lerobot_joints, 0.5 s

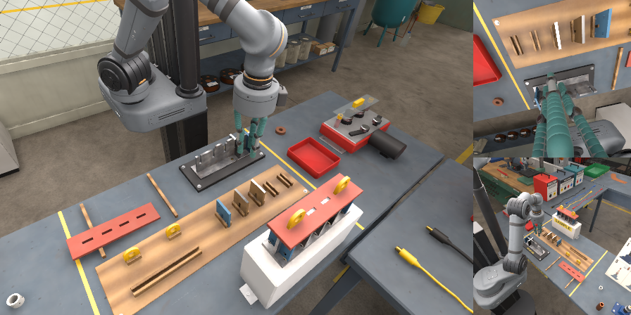R joints -69 -50 24 95 -20 73 -21, -65 465 104, 0 -1 -100, 87 50 -1, 26. Torso joints 720. Base. Camera 304 847 595, -46 -53 -71, -79 61 6
{"j1.pos": -69.1, "j2.pos": -50.2, "j3.pos": 23.9, "j4.pos": 95.0, "j5.pos": -19.8, "j6.pos": 72.7, "j7.pos": -21.1, "grip.pos": 20, "t1.pos": 719.9, "forward.pos": 0.0, "left.pos": 0.0, "turn_left.pos": 0.0}

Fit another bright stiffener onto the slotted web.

{"j1.pos": -73.2, "j2.pos": -35.4, "j3.pos": 39.0, "j4.pos": 71.5, "j5.pos": -23.6, "j6.pos": 82.5, "j7.pos": -35.6, "grip.pos": 20, "t1.pos": 719.9, "forward.pos": -0.2, "left.pos": 0.0, "turn_left.pos": 0.0}
